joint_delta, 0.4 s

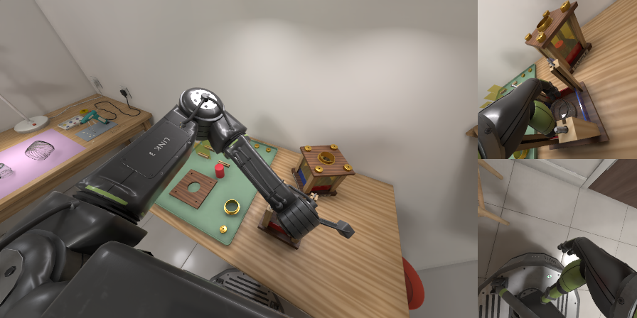R joints -35 13 -4 41 -92 9 -135, -63 -312 445, 37 52 -77, -37 -67 -64, 96, tips 15 -12 123, 21 106 124, 4 106 125, -13 107 122, -28 104 102. L joints 94 1 -114 117 50 -87 125, 355 -59 917, 0 0 -100, -100 0 0, 59, tips 15 -10 124, 24 -84 126, 6 -83 125, -10 -40 63, -22 -40 58. Torso joints 457. Base. Head 19 48. Camera 94 24 1425, 63 22 -74, 32 -95 0

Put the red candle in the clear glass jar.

Ri500500500r500500500 L521510528513528488486499t500500500i500499500m500500500r500500503l500500501 B500500500
